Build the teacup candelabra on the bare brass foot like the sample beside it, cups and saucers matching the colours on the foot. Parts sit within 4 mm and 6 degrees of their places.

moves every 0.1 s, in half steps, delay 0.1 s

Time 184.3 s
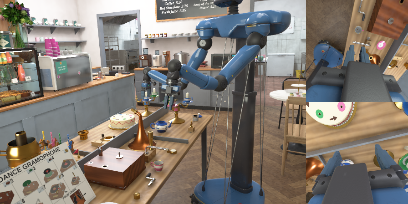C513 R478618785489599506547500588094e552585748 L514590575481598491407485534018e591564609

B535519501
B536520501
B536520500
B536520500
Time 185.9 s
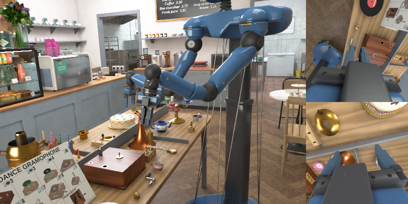C513 R448618726489599506546500589094e523585690 L486590516481598491407485533018e564564552

B516509501
B514507500
B511506500
B509505500
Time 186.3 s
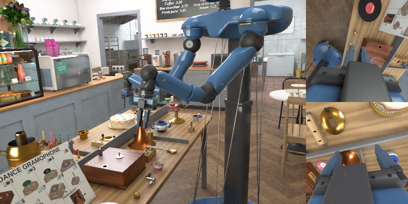C513 R445618719489599506546500589094e520585684 L483590509481598491407485533018e560564546

B506503500
hold
hold
hold
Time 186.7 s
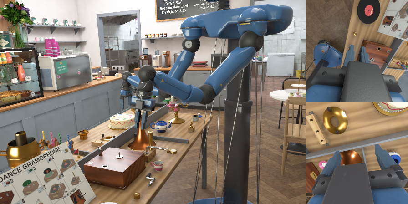C513 R443618717489599506546500589094e519585682 L482591507481598491407485533018e560564544

R496504483498496499500 L505510518500502500500
R487508457498492496500 L511526533501504498500
R478514425497488495500 L515546553504508495500
R471518403497484492500 L517560568505510497500
